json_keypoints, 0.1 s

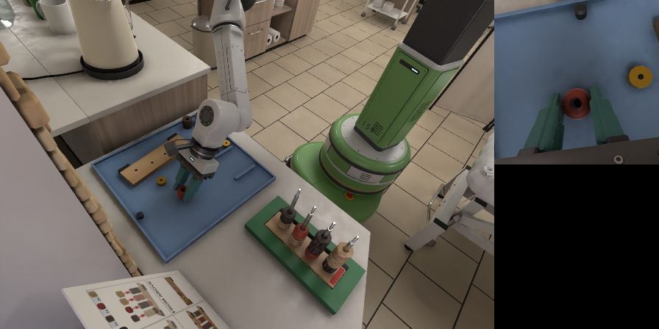R 902 95 755, 47 14 -87, 29 -96 0, 32. Base. Camera 1004 497 1366, -38 -52 -77, -88 47 11
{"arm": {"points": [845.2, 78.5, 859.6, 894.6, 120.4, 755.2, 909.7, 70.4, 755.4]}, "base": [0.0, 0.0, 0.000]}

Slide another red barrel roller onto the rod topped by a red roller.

{"arm": {"points": [844.3, 79.7, 895.3, 895.1, 117.4, 791.1, 907.6, 75.8, 791.2]}, "base": [0.2, 0.1, 0.000]}
